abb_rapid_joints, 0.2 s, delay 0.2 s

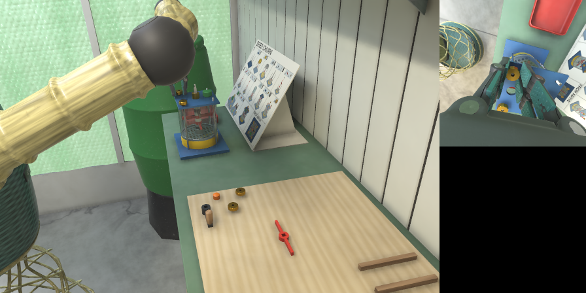R joints 114 11 85 93 -67 -89 -1, 659 183 193, 0 0 -100, 99 -15 0, 22. Torso joints 527. Base. Camera 445 -900 555, 26 84 -47, 94 -33 -6
MoveAbsJ [113.7,11.1,85.1,92.7,-66.9,-88.7,-1.0], vmax, fine, tool0;
g_MoveTo 22.2;
Set_torso [527.2];
Set_base [0.0,0.0,0.0];

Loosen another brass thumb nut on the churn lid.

MoveAbsJ [109.4,11.4,90.3,92.6,-70.7,-93.1,-49.2], vmax, fine, tool0;
g_MoveTo 12.9;
Set_torso [525.8];
